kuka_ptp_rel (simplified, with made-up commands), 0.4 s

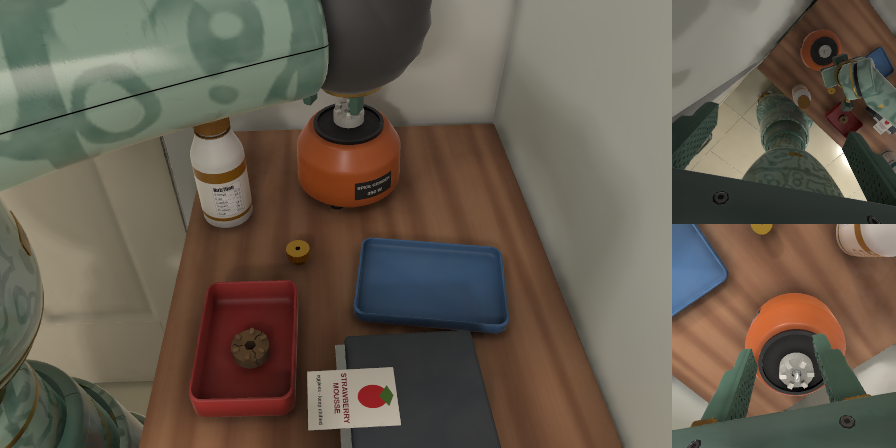R joints 98 12 -95 78 -121 103 2, 522 -27 969, 1 -1 -100, -54 84 -2, 50. L joints 156 -3 -147 29 -127 -162 93, 484 134 1420, 7 0 -100, 0 -100 0, 110. Torso joints 323. Camera 205 -538 1339, 38 61 -69, 84 -54 -1

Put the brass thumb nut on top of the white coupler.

R: PTP_REL {A1 -2.34, A2 10.98, A3 -4.54, A4 19.87, A5 -1.50, A6 -7.11, A7 -13.70}
